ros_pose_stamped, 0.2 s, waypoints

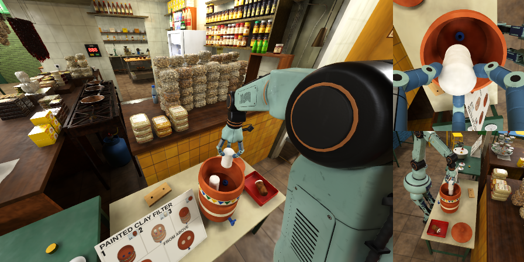R 407 -133 454, 0 1 -100, -83 56 0, 43, tips 0 -32 146, 25 15 146, -24 14 146. Base. Camera 52 176 889, 76 -31 -58, -38 -92 0
pose: {position: {x: 0.4065, y: -0.1325, z: 0.4544}, orientation: {x: -0.471, y: 0.882, z: 0.003, w: 0.001}}
gripper: {position: 0.0435}
thumb: {thumb_x: 0.0000, thumb_y: -0.0321, thumb_z: 0.1463}
index: {index_x: 0.0250, index_y: 0.0154, index_z: 0.1458}
middle: {middle_x: -0.0238, middle_y: 0.0141, middle_z: 0.1456}
base: {forward: 0.0000, left: 0.0000, turn_left: 0.000}

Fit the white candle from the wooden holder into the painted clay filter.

pose: {position: {x: 0.4008, y: -0.1450, z: 0.4524}, orientation: {x: -0.461, y: 0.887, z: 0.001, w: -0.004}}
gripper: {position: 0.0288}
thumb: {thumb_x: 0.0000, thumb_y: -0.0053, thumb_z: 0.1346}
index: {index_x: -0.0062, index_y: -0.0052, index_z: 0.1258}
middle: {middle_x: 0.0068, middle_y: -0.0038, middle_z: 0.1268}
base: {forward: 0.0002, left: -0.0001, turn_left: 0.000}
